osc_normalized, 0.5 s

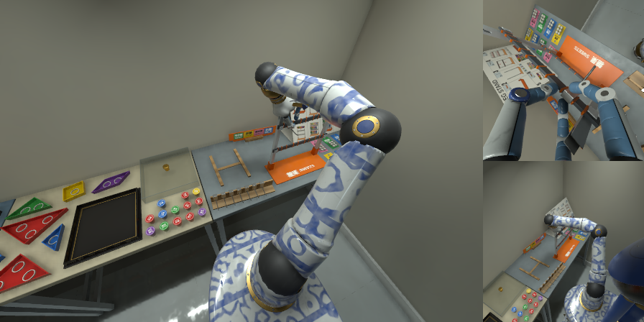R 496 -299 314, 3 -58 -82, -3 82 -58, 22, tips 0 -19 146, 17 9 146, -17 9 146. Base. Head -22 48. Camera 13 121 738, 62 -25 -74, -38 -93 0

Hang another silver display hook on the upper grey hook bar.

[-0.021, 0.005, 0.139, 0.000, 0.000, 0.000, 0.57, 0.000, 0.000, 0.000, 0.000, 0.000, 0.000, 0.000, 0.000, 0.000, 0.000, 0.000, 0.000, 0.000, 0.000]
